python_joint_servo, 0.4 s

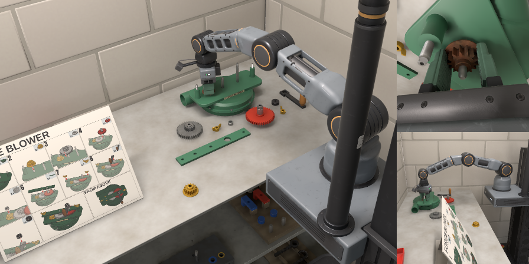R joints -7 67 45 -1 68 -57, 684 70 93, 0 -1 -100, 90 -44 0, 38. Torso joints 583. Base. Camera -552 787 1015, 69 -37 -62, -52 -85 -7
arm.servo_j([-0.115, 1.178, 0.778, -0.009, 1.187, -0.993])
arm.gripper.move(0.038)
torso.move(0.583)
base.move(0.000, 0.000, 0.000)

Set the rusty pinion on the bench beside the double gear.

arm.servo_j([-0.117, 1.111, 0.773, -0.010, 1.258, -0.987])
arm.gripper.move(0.001)
